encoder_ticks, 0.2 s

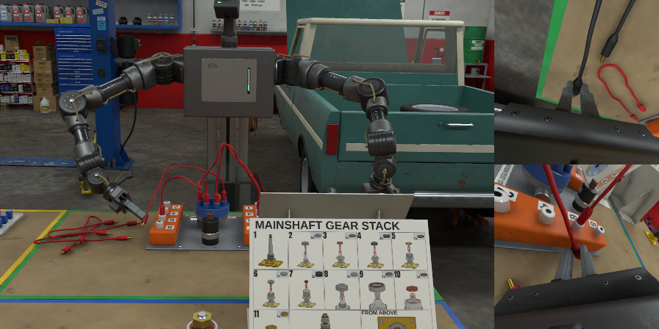R joints 55 60 -111 90 13 22 -172, 493 -294 67, 42 78 -46, 75 -2 66, 15. L joints 82 44 -122 61 -70 22 -61, 468 501 69, -31 -6 -95, 20 -98 0, 15. Torso joints 923. Base. Camera 2130 -23 697, -96 5 -26, 4 100 2
2668,2732,790,3069,2192,2299,89,15,2975,2554,658,2741,1256,2293,1355,15,923,0,0,2048

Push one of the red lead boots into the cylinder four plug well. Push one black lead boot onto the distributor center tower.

2682,2748,791,3085,2180,2299,91,0,3034,2582,669,2796,1205,2289,1366,0,923,0,0,2048
